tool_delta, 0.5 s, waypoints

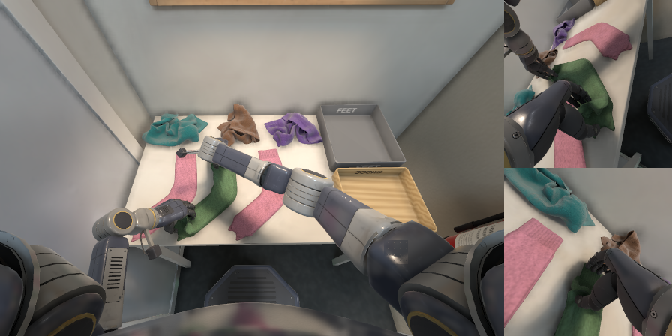R -144 690 474, 1 100 0, -11 0 99, 61, tips 15 8 124, 21 85 125, 4 84 125, -13 85 122, -27 87 109. L -232 687 207, 0 100 -1, -71 -1 -70, 51, tips 15 -14 125, 21 -79 125, 4 -79 125, -12 -80 122, -28 -82 109. Base. Head 0 58. Camera 1509, 0 85 53, 100 0 0

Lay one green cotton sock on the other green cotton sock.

R501506500500500500499t500500500i499499500m500500501r500500500l499499500 L500503501500500500499t500500500i500500500m500499500r500500500l500501500 B500500500
